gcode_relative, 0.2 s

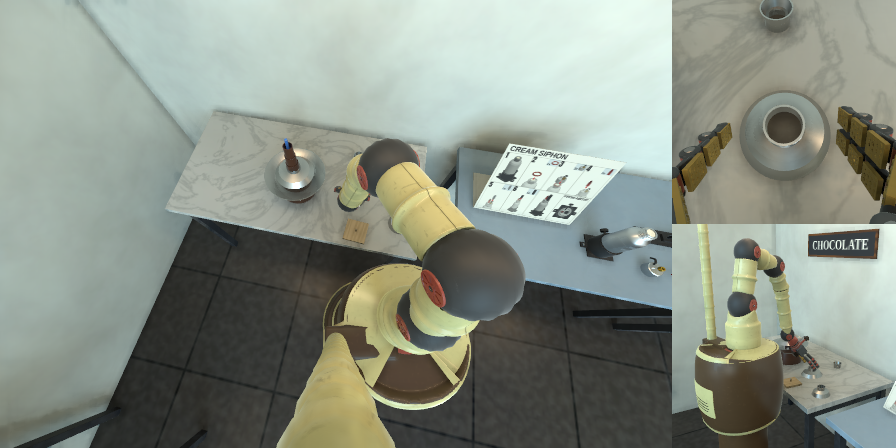R 580 105 68, 58 -13 -81, -21 -98 0, 116. Camera 32 193 1069, 36 -1 -93, -1 -100 0

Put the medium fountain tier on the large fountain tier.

G91 G1 X5.6 Y-1.0 Z-7.0 A-0.3 B0.0 C0.0 S75.8
